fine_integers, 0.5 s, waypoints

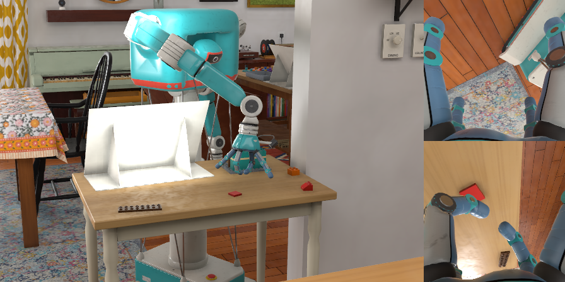R 547 -329 815, 2 -20 -98, 12 -97 20, 20, tips 0 -17 111, 96 0 109, 0 17 111, -95 0 110. L -131 349 475, 7 -3 -100, 97 -22 8, 126, tips 0 73 123, 73 0 123, 0 -73 123, -73 0 123. Base. Camera 1623 -1724 1339, -64 74 -23, 76 65 0
54739,-32946,81522,29320,1833,57,1994,0,-1682,11135,9579,0,10876,0,1653,11140,-9483,0,10986,-13126,34910,47514,24020,19165,543,12610,0,7270,12313,7279,0,12309,0,-7278,12309,-7278,0,12309,0,0,0

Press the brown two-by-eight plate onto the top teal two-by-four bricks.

49747,-48934,79789,30031,-5318,-343,2058,0,-1688,11136,9517,0,10927,0,1647,11156,-9654,0,10822,-13117,34902,47517,24026,19169,535,12610,0,7273,12311,7281,0,12308,0,-7280,12308,-7280,0,12308,26,0,-1
